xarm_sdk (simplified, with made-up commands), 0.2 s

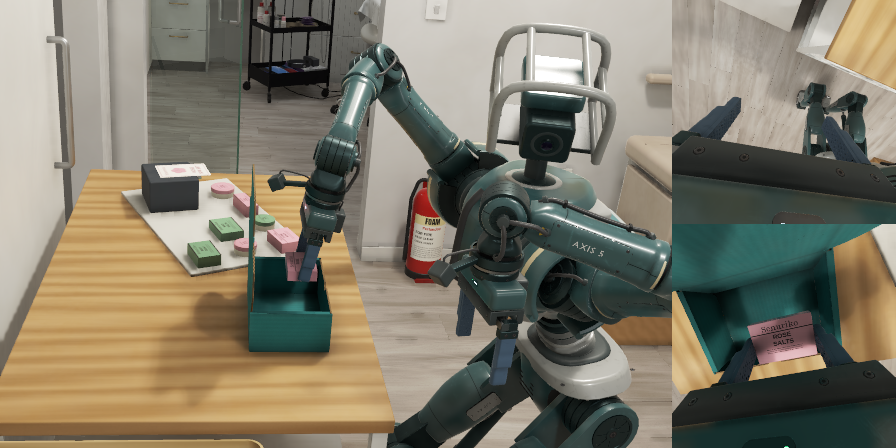R 439 -18 963, 20 -3 -98, -13 -99 0, 74. L 282 394 1032, 0 0 -100, 0 -100 0, 110. Base. Camera 749 1290 1639, -25 -88 -40, -97 23 8
right.set_servo_cartesian([439.4, -17.8, 962.9, 179.8, -11.7, -7.4])
right.set_gripper_position(573)
left.set_servo_cartesian([281.6, 393.8, 1031.8, -180.0, 0.0, 0.0])
left.set_gripper_position(850)
base.move(0.0, 0.0, 0.0)

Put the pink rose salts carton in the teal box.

right.set_servo_cartesian([439.4, -17.8, 962.9, 179.8, -11.6, -7.4])
right.set_gripper_position(558)
left.set_servo_cartesian([281.5, 393.7, 1031.9, -180.0, 0.0, 0.0])
base.move(0.2, 0.1, 0.0)
